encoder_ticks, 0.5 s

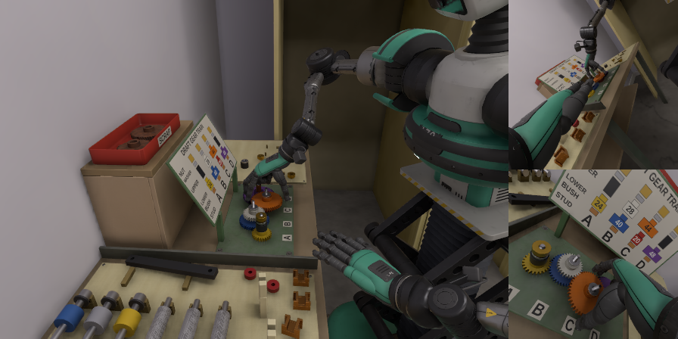R joints 88 73 -109 135 27 -72 96, 411 -238 50, 1 0 -100, 95 -30 1, 96, tips 15 -9 123, 24 103 125, 6 103 125, -10 40 66, -21 40 59. L joints 86 82 -123 131 -8 12 59, 318 108 50, 15 -44 -88, -31 83 -47, 30, tips 55 -104 74, 27 -144 97, 4 -153 102, -17 -145 98, -40 -122 85. Torso joints 235. Base. Camera 578 510 547, -15 -87 -47, -98 19 -3
3048,2882,803,3589,2358,1226,3145,96,15,-9,123,24,103,125,6,103,125,-10,40,66,-21,40,59,3025,2985,652,3538,1959,2182,2720,30,55,-104,74,27,-144,97,4,-153,102,-17,-145,98,-40,-122,85,235,0,0,2048

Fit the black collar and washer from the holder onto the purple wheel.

3110,3090,881,3665,2495,1281,2929,55,15,15,125,24,80,125,6,81,125,-10,40,65,-22,39,60,3025,2985,651,3539,1958,2181,2721,30,56,-104,74,27,-143,97,4,-153,102,-17,-145,98,-40,-122,85,235,0,0,2048
